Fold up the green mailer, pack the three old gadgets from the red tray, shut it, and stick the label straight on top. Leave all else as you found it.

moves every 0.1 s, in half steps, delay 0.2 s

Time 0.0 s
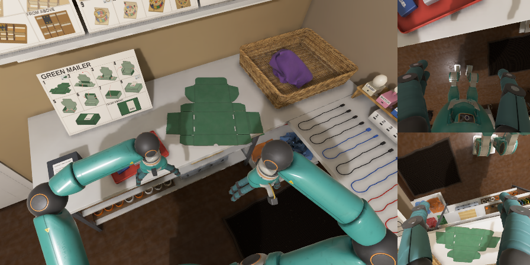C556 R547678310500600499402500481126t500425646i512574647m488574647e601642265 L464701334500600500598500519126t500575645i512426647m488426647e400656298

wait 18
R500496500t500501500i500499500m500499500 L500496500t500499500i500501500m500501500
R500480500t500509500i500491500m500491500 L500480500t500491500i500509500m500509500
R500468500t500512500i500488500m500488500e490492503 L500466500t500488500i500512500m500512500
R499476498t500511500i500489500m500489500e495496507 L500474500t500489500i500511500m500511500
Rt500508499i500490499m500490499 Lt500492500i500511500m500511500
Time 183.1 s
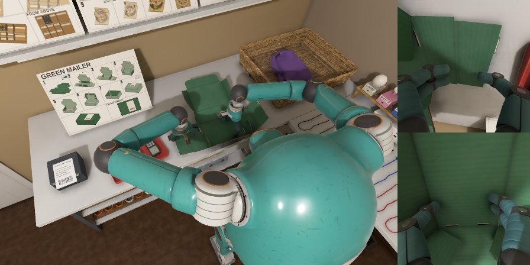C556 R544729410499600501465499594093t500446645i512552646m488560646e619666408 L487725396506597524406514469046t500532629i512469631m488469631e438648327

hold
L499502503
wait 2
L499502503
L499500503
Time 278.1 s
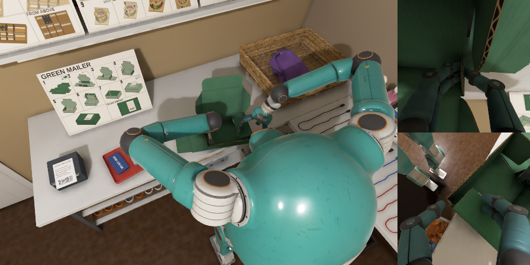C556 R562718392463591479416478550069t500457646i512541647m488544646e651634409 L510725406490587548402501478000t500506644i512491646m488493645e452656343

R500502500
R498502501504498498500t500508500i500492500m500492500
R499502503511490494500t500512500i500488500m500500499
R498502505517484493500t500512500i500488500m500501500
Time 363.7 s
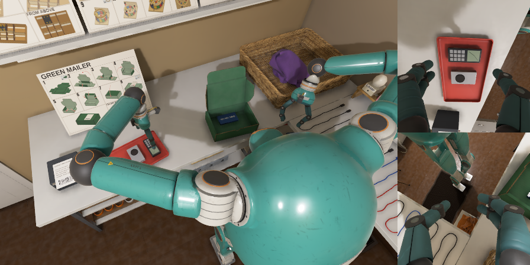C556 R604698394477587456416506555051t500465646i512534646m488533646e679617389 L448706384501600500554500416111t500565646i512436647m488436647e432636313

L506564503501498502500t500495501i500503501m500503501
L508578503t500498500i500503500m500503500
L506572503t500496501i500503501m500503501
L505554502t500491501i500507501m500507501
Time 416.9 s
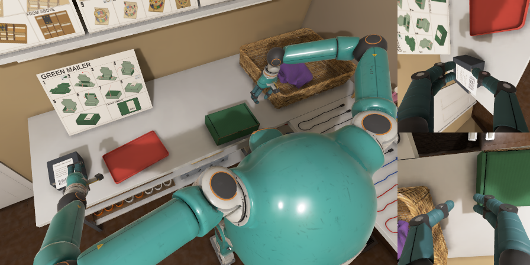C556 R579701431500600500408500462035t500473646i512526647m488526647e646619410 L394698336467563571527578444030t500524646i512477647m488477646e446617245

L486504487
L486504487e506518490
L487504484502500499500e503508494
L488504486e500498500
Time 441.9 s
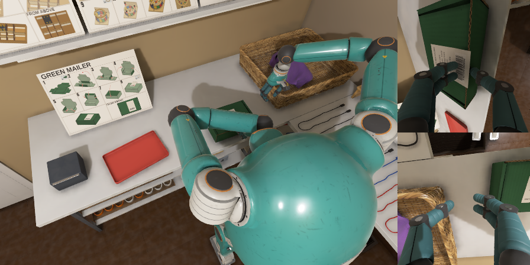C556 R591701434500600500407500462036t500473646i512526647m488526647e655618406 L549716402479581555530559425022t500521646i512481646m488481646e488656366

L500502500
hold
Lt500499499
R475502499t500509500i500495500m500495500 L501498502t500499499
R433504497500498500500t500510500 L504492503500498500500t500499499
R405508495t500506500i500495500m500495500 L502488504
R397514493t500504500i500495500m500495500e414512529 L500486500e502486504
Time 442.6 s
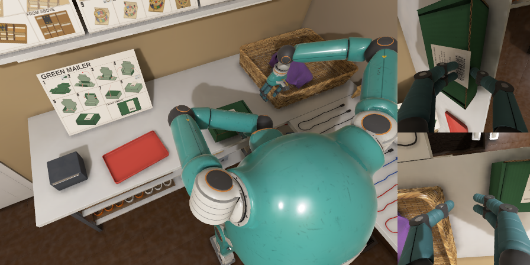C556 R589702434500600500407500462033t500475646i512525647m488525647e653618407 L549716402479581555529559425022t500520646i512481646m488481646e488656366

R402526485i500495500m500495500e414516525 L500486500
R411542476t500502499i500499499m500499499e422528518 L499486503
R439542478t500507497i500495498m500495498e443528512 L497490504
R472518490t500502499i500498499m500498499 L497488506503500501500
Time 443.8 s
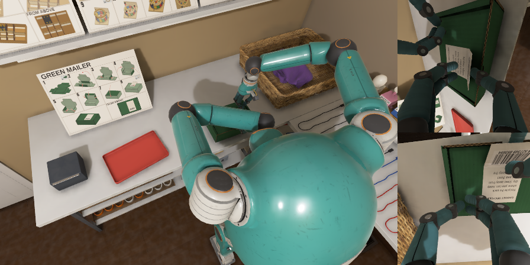C556 R559710429500600500408501461002t500492643i512511644m488511644e627625414 L548710405476576560528565429021t500520645i512481646m488481646e489652368

hold
R500510500 L502502499t500496500i500504500m500505500
R500518500 L501502497503500501500
R500520500 L500502496t500496500i500504500
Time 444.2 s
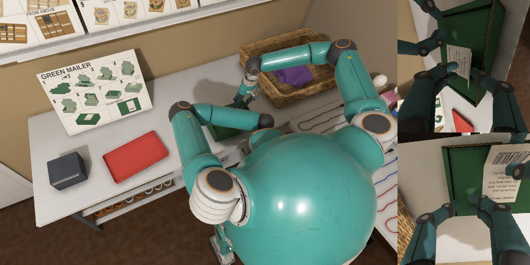C556 R559710429500600500408501461014t500484645i512515646m488515646e627625414 L548710406476576561528566430021t500520645i512481646m488481646e489652368

R498514501 L500502496t500496500i500504500m500505500
R500508500 L503504496503500501500t500496500i500504500m500505500
Lt500496500i500504500m500505500
L501502497t500496500i500504500m500505500
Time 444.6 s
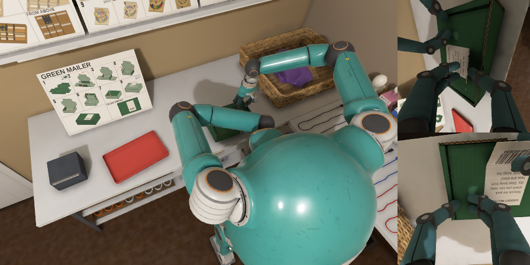C556 R559714429500600500408501461014t500484645i512515646m488515646e627628415 L548711405475574562528567431010t500514645i512486646m488487647e490653367

L501502497503500501500t500496500i500504500m500505500
Rt500499500 L501504497t500496500i500504500m500505500
L501504497503500501500t500496500i500505500m500504500
L501502497t500496500i500505500m500501500
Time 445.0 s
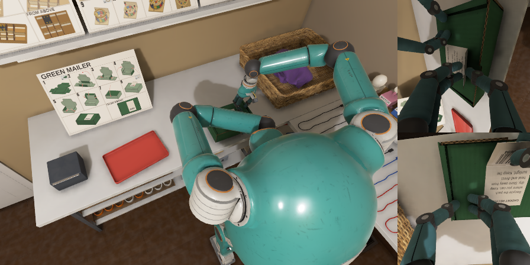C556 R559714429500600501408501461014t500484645i512515646m488515646e627628415 L548711404475573563527568432002t500510645i512490646m488492647e490654367

L501502497501500502500t500494497i500505498m500506497
Lt500486492i500510494m500513493
Rm500501501 L500502500t500480488i500515492m500517491
Rt500499501 Lt500481489i500514493
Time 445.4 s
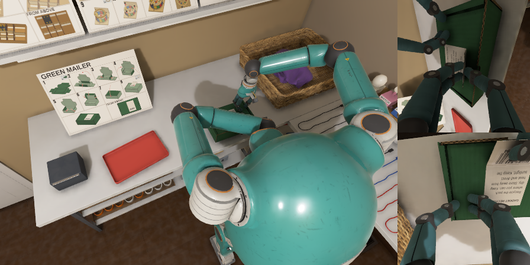C556 R559714429500600501408500461014t500484645i512515646m488515646e627628415 L549712404474572564527569433000t500508646i512493647m488493647e491654367

Li500514493
L500498500
L499494503
L497490506
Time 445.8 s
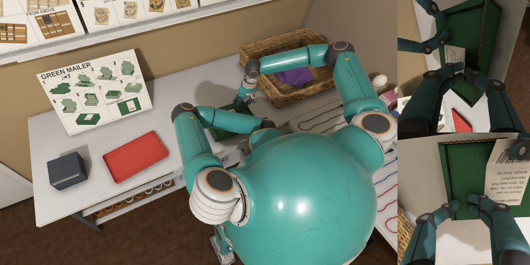C556 R559714429500600501408500461014t500484645i512515646m488515647e627628415 L548712404474572564527569433000t500507644i512494646m488495646e491654367

Rm500502500 L496486509
L497482511
L497482511e497482504
Rt500498500m500501500 L497482511e497482504
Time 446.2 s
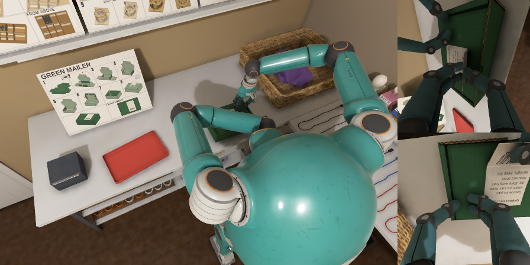C556 R559714429500600501408500461014t500484646i512515646m488515647e627628415 L548710405474572564527569433000t500506644i512494646m488495646e490653368

R500504500498500501500m500499500 L495482512503500501500e496486502
L497484511504500500500e498490501
L497490508503500501500
hold
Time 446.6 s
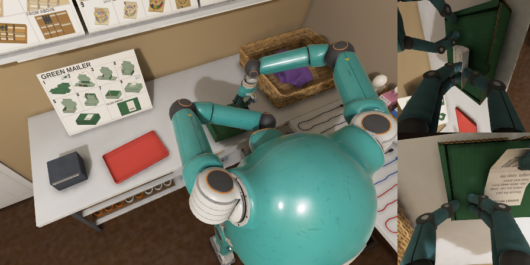C556 R559714429500600500408500461015t500483645i512515646m488516646e627628414 L547706407474572565527570433000t500506644i512494646m488495646e490650368

Rt500499501
hold
hold
L497492508503500501500
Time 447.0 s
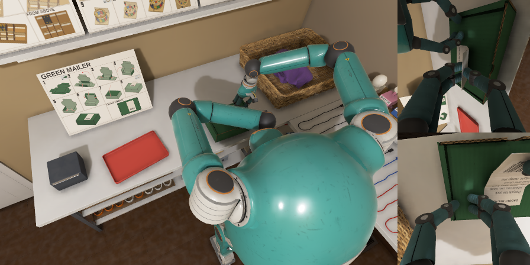C556 R559714429500600500408500461015t500483645i512515646m488516646e627628414 L547704407474571565526570434000t500506644i512494646m488495646e489649368

L495484512
L496478513505500502500
L496478513505500502500
L495478512506500503500
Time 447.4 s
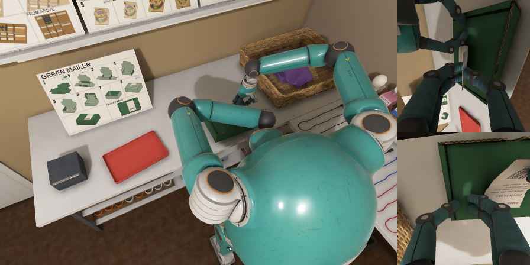C556 R559714429500600500408500461015t500483645i512515646m488515646e627628414 L546701409473569567526572436000t500506644i512494646m488495646e489647369

L495478512508500503500
L497476511508500503500
L497476511508500503500
L497476511509500504500
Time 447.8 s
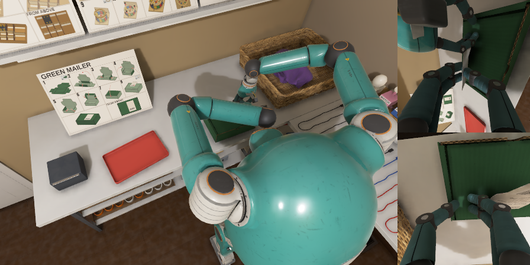C556 R559714429500600500408500461015t500483645i512515646m488515646e627628414 L545697412472565570524576439000t500506644i512494646m488495646e489645369

R503502501 L495476512509500504500e503480505
R511490503 L497480511508500503500e502480504
R520478508 L497484511
R530466514t500501500
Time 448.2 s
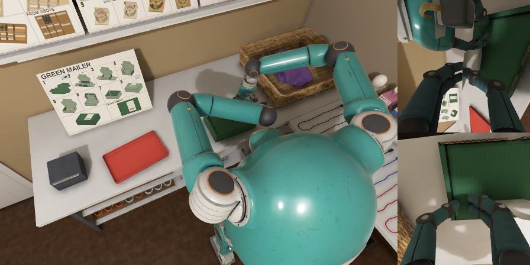C556 R560714429500600500408500461015t500483646i512515646m488515646e627628415 L544692414470560574522580444000t500506644i512494646m488495646e489642370

R537468515 L499498503
R523478510
hold
hold
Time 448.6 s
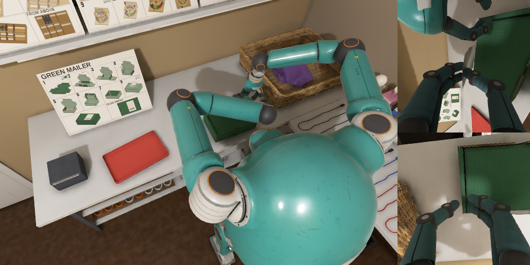C556 R566707432500600500408500461015t500483646i512515646m488515646e633624414 L544690415470559575522581445000t500506644i512494646m488495646e489640370

Lt500483491i500515493
Rt500496500i500504500m500504500 L500504500
Rt500490500i500510500m500510500 L500516504
Ri500510500 L498526510500498500500
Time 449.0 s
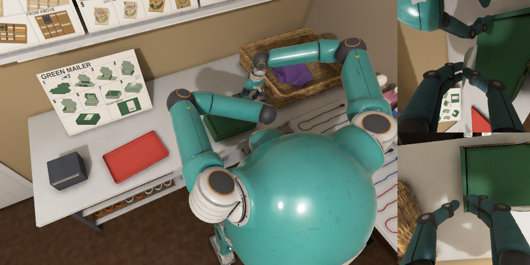C556 R566707432500600500408500461015t500484646i512515646m488515646e634624413 L544690415470559575522581445000t500506644i512494646m488495646e489640370

L498528510
L500528504
L503526494
R495500498 L505524484
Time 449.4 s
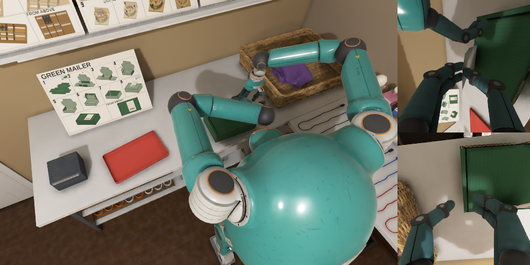C556 R566707432500600500408500461034t500474646i512525646m488525647e634624413 L544695417469559575522581445000t500506644i512494646m488495646e489643369

R461492502 L507522478
R428482504e434496507 L509524478
R417484491e426496505 L508526480
R420494476e431502502 L506526481
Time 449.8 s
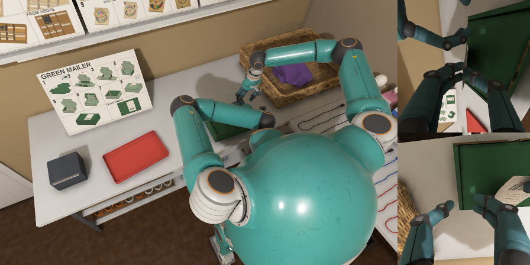C556 R561706433500600500408500461035t500474646i512526646m488525647e631624414 L545700414469559575522581445000t500507644i512495646m488495646e490647369

R431510471e437512501 L507528483
R441522472e445518499 L507528487
R460534480e461522498 L504526491
R482542487e479522499 L504520491
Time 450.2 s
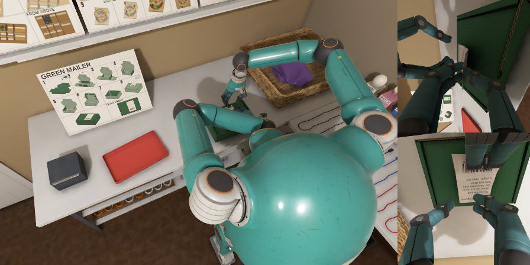C556 R544706428500600500408500461035t500474646i512526646m488525647e616624414 L547706410469559575522581445000t500507644i512495646m488495646e493651369

R495538494 L503514494
R501526497 L503506496
R500512500
hold
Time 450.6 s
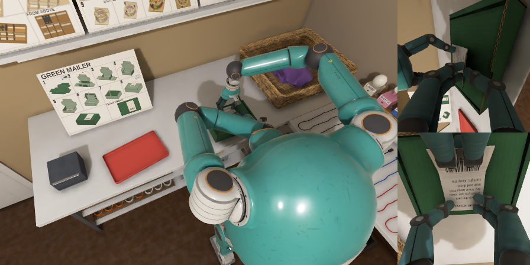C556 R540713425500600500408500461034t500474646i512526646m488525647e610629414 L547710408469559575522581445000t500507644i512495646m488495646e494654368

hold
R502508499t500499500
L500498500
hold
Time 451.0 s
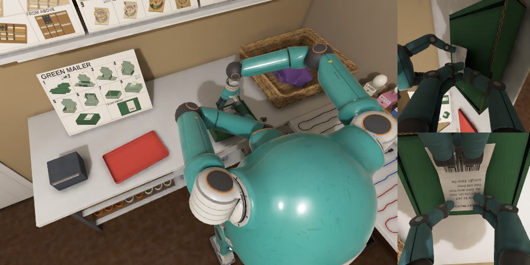C556 R540713425501600501408501461035t500474645i512526646m488525646e609630414 L547710408469559575522581445000t500507644i512495646m488495646e494654368

R506502499 Lt500487493i500511494m500511495
R527478504 Lt500495498i500504498m500504498
R553452511 L499498503t500501500i500499500m500499500
R575454519 L499498503497500499500t500502500i500498500m500498500
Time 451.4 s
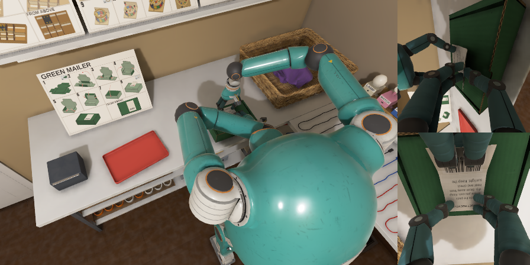C556 R541713425500600500408501461035t500473645i512525646m488525646e610630414 L547710408469559574523581445000t500507644i512494646m488495646e494654368

R592476525e581476496 L499500503492500497500t500503500i500497500m500497500e494490501
R594488530e581480492 L498504505480500492500t500504500i500496500m500496500
R594488530 L496502509471498488500t500509500i500492500m500492500
R596488529 L495502507466498486500t500510501
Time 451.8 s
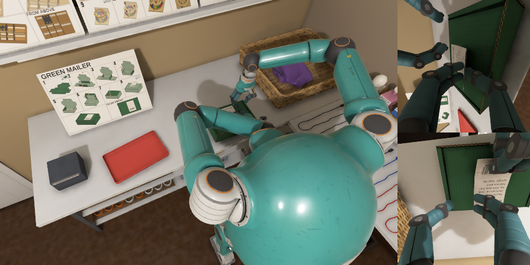C556 R558705430500600500408500461035t500473645i512526646m488525646e625623414 L547710409470563572524578442000t500509644i512492646m488492646e493653368

R596488529 L497504506464500487500t500509501i500495501
R596488529 L497502506466500486500t500507501m500497501
R588490526e560486476 L497504506467500488500e483490498
R554492517502500499500 L497504506467500488500m500499500
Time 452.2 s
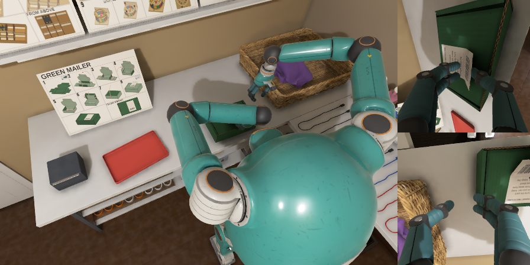C556 R579703436499600500408499461035t500473645i512526646m488525646e643621411 L547711410478582553531558424017t500519645i512485646m488485646e488652367

R517498507 L497504508466500486500t500500501
Rt500501500 L497506506466500486500t500499501
R498500501 L495506507466500486500t500497500
L497506506466500486500
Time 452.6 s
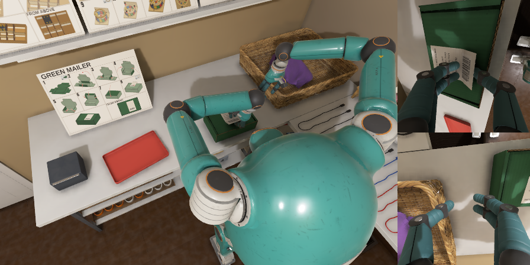C556 R589702439500600500408500461035t500473645i512526646m488525646e652619407 L546712411487594530536533413021t500523646i512484647m488484646e485651366

L497508506469500487500t500496499
L498508505475500491500t500496499
L497508504480500492500
L499508503486500494500t500497500
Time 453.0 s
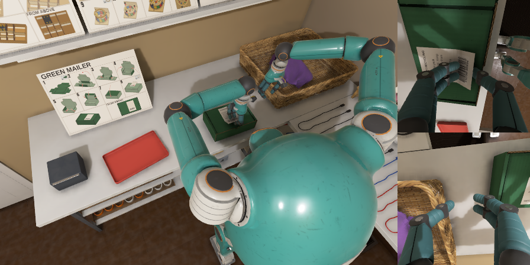C556 R589701440500600500408500461035t500474645i512526646m488525646e652619408 L546713411497600506538507408019t500520646i512484647m488484646e485652366

L500508500487500496500t500498499i500501500
L500510500492500497500t500495498i500504499m500503499
Lt500494498i500505499m500504499
hold
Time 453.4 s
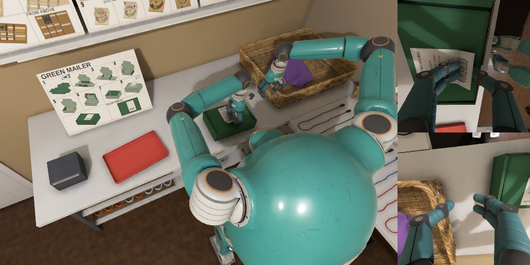C556 R589701439500600500408500461035t500474645i512526646m488525646e652619408 L546713412502600496538495408018t500520646i512484646m488484646e487653367

hold
L502510495t500496499i500503500m500502500
L503510492t500503500i500496500m500495500
L504510491t500511500i500489500m500488500
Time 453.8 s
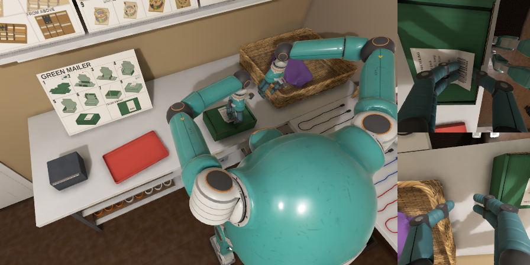C556 R589702439500600500408500461035t500474645i512526646m488525646e652619408 L546713412502600496538495408017t500518645i512484646m488485646e487653367

L503510489t500513501i500486501m500486501
L504506491t500513500i500486501m500487501
L503504492t500512501i500486502m500487502
L502506490t500511500i500487501m500488501
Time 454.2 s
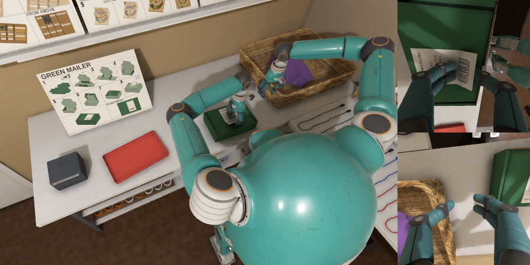C556 R589701440500600500408500461035t500474645i512526646m488525646e652619408 L546714411502600496538495408029t500524645i512478645m488478645e487653367

L502506490t500508501i500488502m500489502
L501506493t500499500
L500508496
L499508498t500496500i500494501
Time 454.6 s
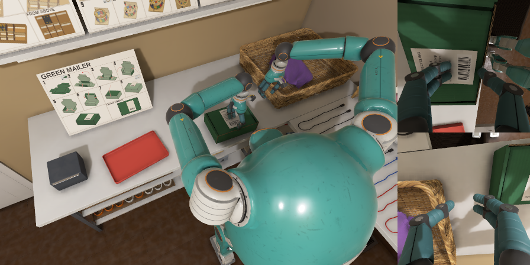C556 R589701439500600500408500461035t500474645i512526646m488525646e652619408 L547713409502600496538495408049t500535646i512469646m488469646e487653366

L499508498i500495501
Li500496501m500497501
Lm500498501
Lt500497500i500501501m500502501
L498496501501502502500i500504500m500504500e499490503
L496486505t500498500i500505500m500505500e497484504
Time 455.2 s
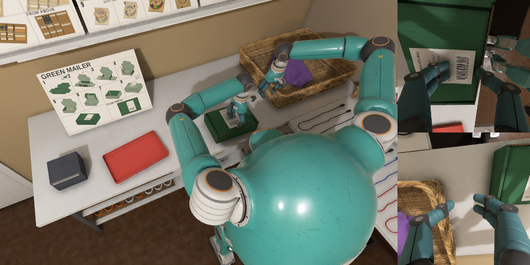C556 R589701439500600500408500461035t500474645i512526646m488525646e652619408 L547713408502600496538495408047t500531646i512467646m488467647e487653366

L488486529506502503500t500498499i500502499m500502499e503482505
L481494550511500503500t500494498i500504499m500504499
L486506539508500503500t500501500i500502500m500502500
L493516517t500502501
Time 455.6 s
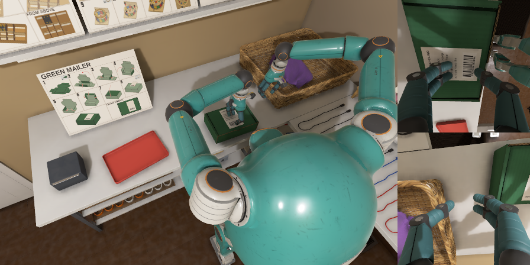C556 R589701440500600501408500461035t500474645i512526646m488525646e652619408 L545711414500600500537500407038t500527645i512471646m488471646e487650367

L498520505
L500518500
hold
hold
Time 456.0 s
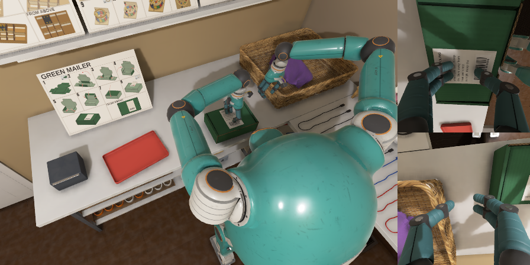C556 R589701440500600500408500461035t500474645i512526646m488525646e652619408 L544713417499600502537502407038t500529646i512473646m488473646e488651367

L502500495i500499501
L503488489m500499501
L508488480
L509494475
